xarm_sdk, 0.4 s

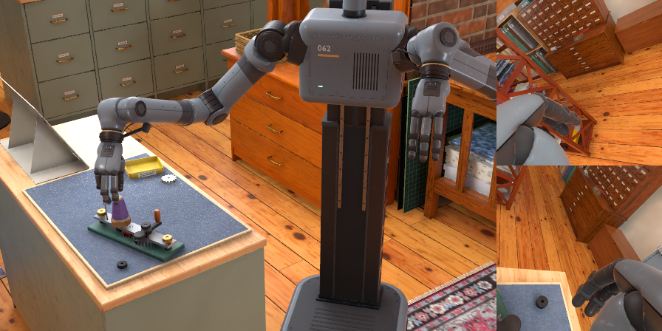R 496 -567 184, 1 -1 -100, 99 14 0, 52, tips 17 13 123, 27 81 125, 6 81 125, -13 40 66. L 565 218 444, 0 1 -100, -100 1 0, 96, tips 17 13 122, 29 -106 123, 6 -107 125, -18 -107 121. Base. Camera 1977 253 1094, -85 -26 -45, -27 96 -3
right.set_servo_cartesian([496.5, -567.1, 183.6, 179.8, 0.4, 98.2])
right.set_gripper_position(460)
right.move_thumb(16.6, 12.7, 123.5)
right.move_index(26.7, 81.0, 124.8)
right.move_middle(5.6, 81.3, 124.7)
right.move_ring(-13.1, 40.0, 66.2)
left.set_servo_cartesian([564.8, 218.5, 443.6, 179.9, 0.5, -90.4])
left.set_gripper_position(850)
left.move_thumb(16.9, 12.7, 121.9)
left.move_index(29.1, -106.0, 123.5)
left.move_middle(5.6, -106.9, 124.6)
left.move_ring(-18.0, -107.0, 121.0)
base.move(0.0, 0.0, 0.0)

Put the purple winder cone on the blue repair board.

right.set_servo_cartesian([440.4, -593.5, 181.1, 179.9, 0.1, 102.9])
right.set_gripper_position(462)
right.move_thumb(16.6, 12.5, 123.5)
right.move_index(26.8, 81.2, 124.8)
right.move_middle(5.6, 81.4, 124.7)
right.move_ring(-13.3, 39.9, 66.3)
left.set_servo_cartesian([565.1, 218.7, 443.4, 179.9, 0.5, -90.4])
base.move(0.1, 0.0, 0.0)
